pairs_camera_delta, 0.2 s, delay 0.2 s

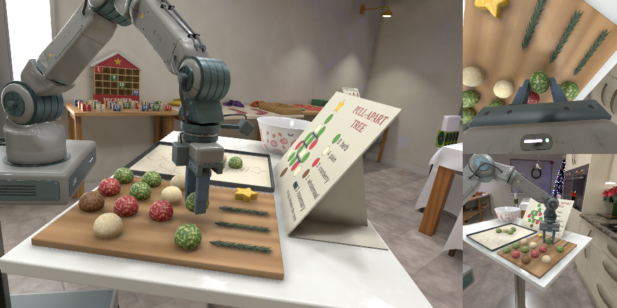R -68 89 560, -10 96 28, 45 29 -84, 40. Base. Camera 303, 10 -95 -28

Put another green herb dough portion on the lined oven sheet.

position x=-1 y=-47 z=+82 rotation rx=-0.1 ry=+1.8 rz=+0.9 grip=-1 | base forward=+0 left=+0 turn_left=+0.0
